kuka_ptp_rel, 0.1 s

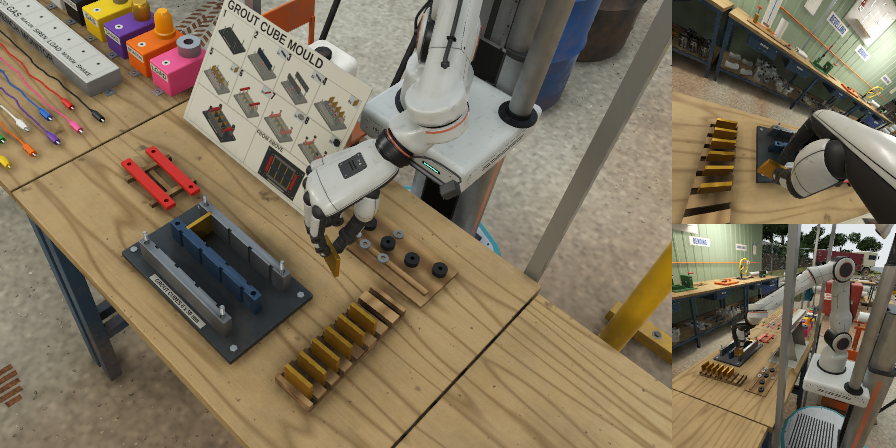R joints -31 4 120 -67 52 81, 574 169 166, 8 -3 -100, 88 -47 8, 0, tips 22 55 176, 24 78 178, 9 64 90, -14 60 80, -31 60 72. Torso joints 493. Base. Camera 1090 584 1011, -50 -40 -77, -69 72 7

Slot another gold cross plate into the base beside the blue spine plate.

PTP_REL {A1 1.69, A2 1.69, A3 -2.15, A4 0.02, A5 3.88, A6 1.11}
